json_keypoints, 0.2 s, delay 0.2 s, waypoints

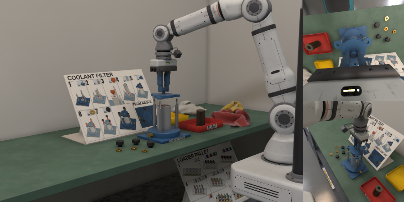R 502 185 204, -1 1 -100, 1 100 1, 23. Camera -603 1277 401, 72 -67 -16, -68 -73 -1
{"arm": {"points": [502.4, 183.5, 323.5, 501.5, 163.0, 203.4, 501.8, 206.1, 203.7]}}

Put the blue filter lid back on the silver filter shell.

{"arm": {"points": [501.4, 183.9, 314.3, 500.6, 168.5, 194.2, 500.5, 200.6, 194.4]}}
